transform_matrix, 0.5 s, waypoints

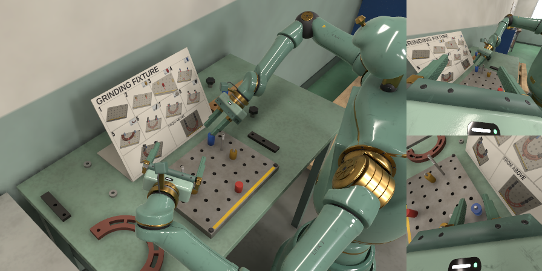R 539 0 101, 44 64 -63, 83 -56 1, 37. L 494 309 283, 23 -97 -7, -96 -22 -16, 110. Base. Camera 192 858 960, 29 -66 -70, -90 -43 3
right matrix: 0.350 0.827 0.440 0.539 0.529 -0.562 0.636 0.000 0.773 0.010 -0.634 0.101; gripper: 0.037
left matrix: -0.142 -0.962 0.233 0.494 -0.104 -0.219 -0.970 0.309 0.984 -0.162 -0.069 0.283; gripper: 0.110
base: 0.000 0.000 0.000

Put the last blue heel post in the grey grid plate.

right matrix: 0.485 0.618 0.619 0.555 0.392 -0.786 0.478 -0.065 0.782 0.011 -0.624 0.120; gripper: 0.042
left matrix: -0.142 -0.962 0.233 0.494 -0.105 -0.219 -0.970 0.309 0.984 -0.162 -0.070 0.283
base: 0.000 0.000 -0.001
